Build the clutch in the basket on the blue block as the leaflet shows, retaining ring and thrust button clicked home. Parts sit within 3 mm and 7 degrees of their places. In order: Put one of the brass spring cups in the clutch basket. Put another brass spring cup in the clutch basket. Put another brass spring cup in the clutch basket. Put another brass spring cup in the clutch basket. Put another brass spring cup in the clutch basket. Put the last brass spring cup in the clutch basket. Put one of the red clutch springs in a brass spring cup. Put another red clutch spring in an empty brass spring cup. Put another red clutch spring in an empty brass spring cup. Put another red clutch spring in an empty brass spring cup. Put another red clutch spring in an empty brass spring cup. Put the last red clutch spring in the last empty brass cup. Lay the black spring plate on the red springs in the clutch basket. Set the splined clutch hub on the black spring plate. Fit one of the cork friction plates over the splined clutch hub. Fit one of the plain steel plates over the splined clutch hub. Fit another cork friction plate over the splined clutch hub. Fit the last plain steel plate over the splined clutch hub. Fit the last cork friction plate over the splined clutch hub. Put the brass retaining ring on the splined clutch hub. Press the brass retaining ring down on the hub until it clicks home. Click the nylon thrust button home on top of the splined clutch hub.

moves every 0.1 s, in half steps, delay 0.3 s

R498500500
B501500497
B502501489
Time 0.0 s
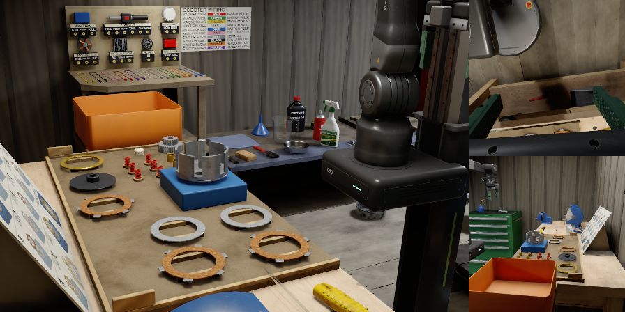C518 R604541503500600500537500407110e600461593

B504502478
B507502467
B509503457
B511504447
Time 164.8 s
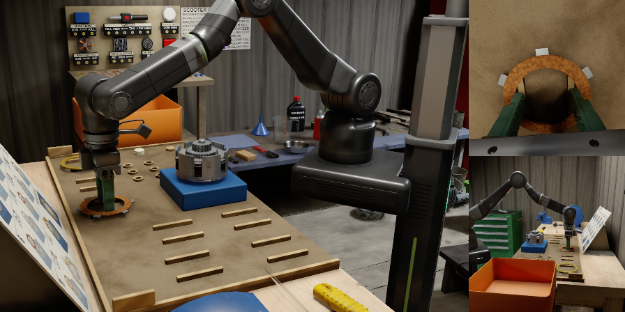C518 R436613502500600500542500409054e508506536

R562418531
R573426535
R580436540
R585446543
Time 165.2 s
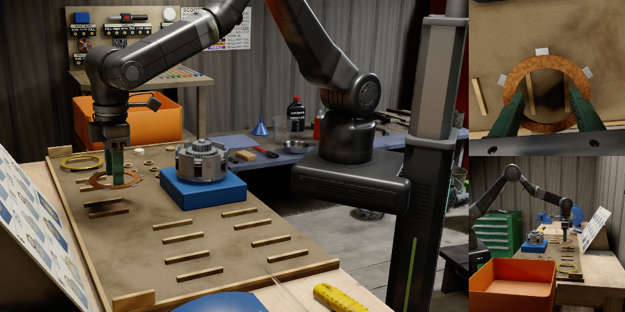C518 R443598505500600500542500409054e515497540

R590454546
R594462545
R596474547
R592486545
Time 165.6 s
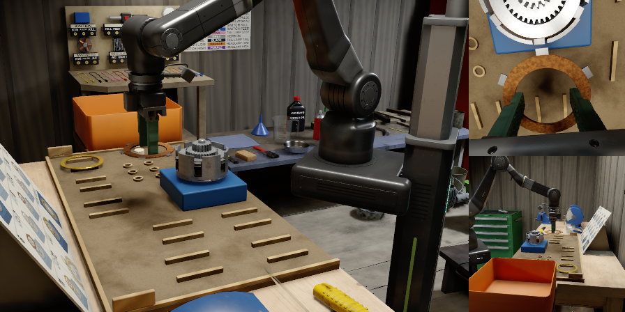C518 R460585514500600500542500409054e529481550

R576498539
R555506529
R528506516
hold
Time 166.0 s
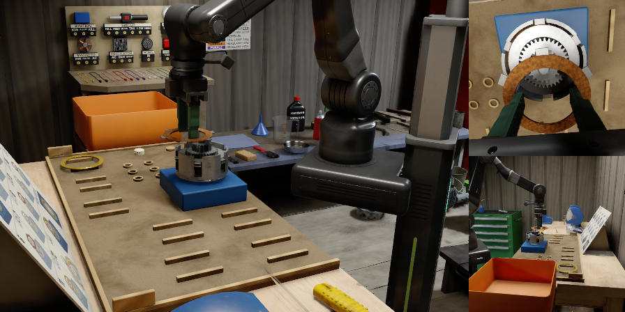C518 R480581523500600500542500409054e545470560

hold
R502512502
R502526502
R500530500
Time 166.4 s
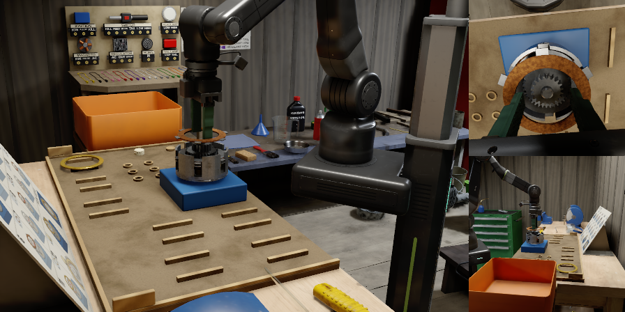C518 R485582526500600500542500409054e550468563

R500526502
R502520502
R502514502
R500506502
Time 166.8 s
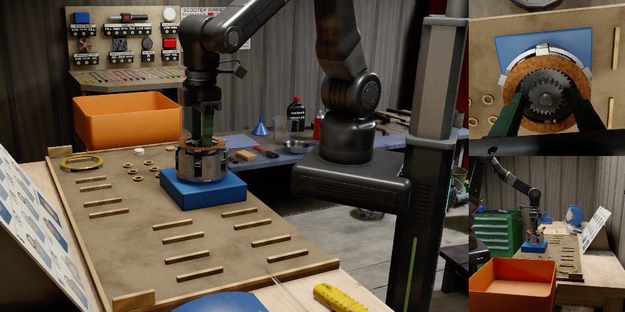C518 R485587526500600500542500409054e548469561

hold
hold
R502498502500502500493
hold
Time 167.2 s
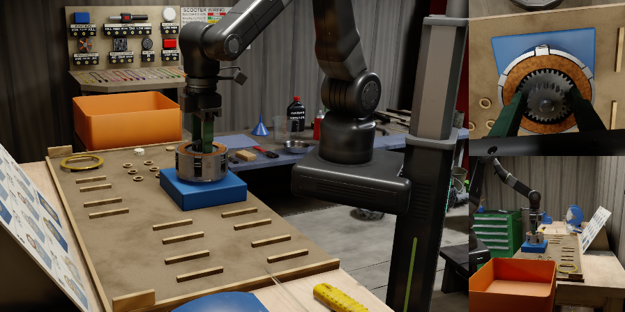C518 R485590526500600500542500409054e546470560

hold
R500500502498498500504
hold
R500498502500500500500
hold
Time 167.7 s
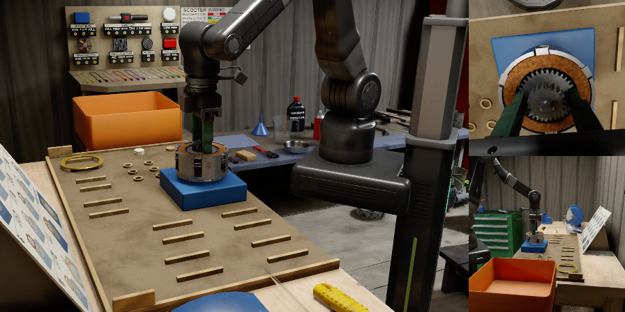C518 R485590526500600500541500409047e546470560

hold
hold
hold
hold
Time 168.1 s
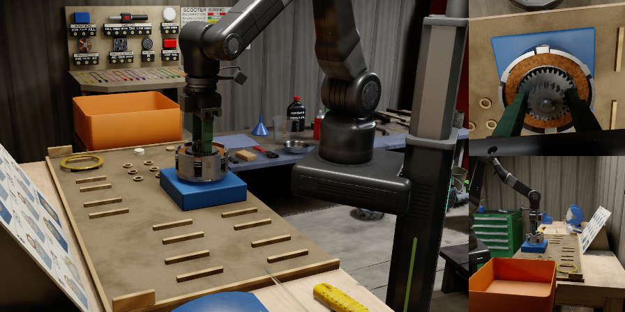C518 R485590526500600500542500409048e546470560

R502478502
R498458502500500500506
R488454509
R473468516
R445488530
R422508544
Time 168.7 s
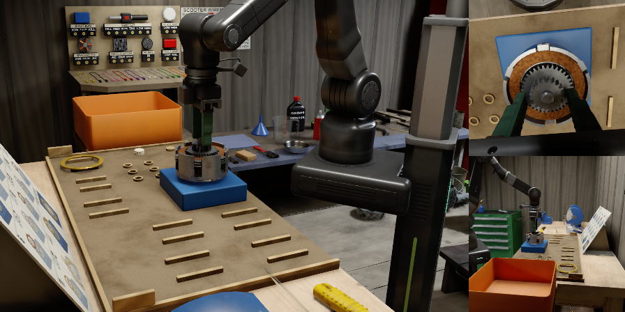C518 R484584526500600500542500409048e548469562

R409522551
R407528553
R409530553
R409532551500500502500
